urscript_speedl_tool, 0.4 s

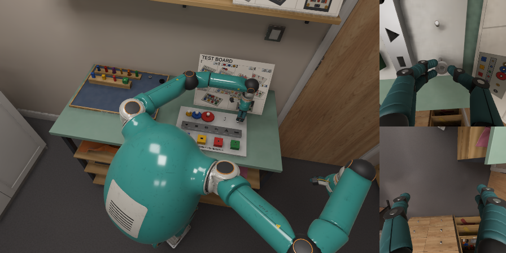R 531 811 288, 0 100 0, 17 0 98, 126, tips 0 -75 146, 12 74 147, -12 74 147. L 337 958 800, 1 100 2, 27 -2 96, 18, tips 0 18 145, 12 -18 147, -12 -18 147. Base. Camera 1824, 4 80 60, 100 -5 0

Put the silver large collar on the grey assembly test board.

speedl(in_tool([0.000, 0.000, 0.000, 0.00, 0.00, 0.00]), a=5) # right
rq_move(0) # right
set_thumb([0.000, 0.000, 0.000]) # right
set_index([0.000, 0.000, 0.000]) # right
set_middle([0.000, 0.000, 0.000]) # right
speedl(in_tool([0.005, -0.007, 0.015, 0.00, 0.00, 0.00]), a=5) # left
rq_move(247) # left
set_thumb([0.000, 0.000, 0.000]) # left
set_index([0.000, 0.000, 0.000]) # left
set_middle([0.000, 0.000, 0.000]) # left
set_base([0.000, 0.000, 0.000])
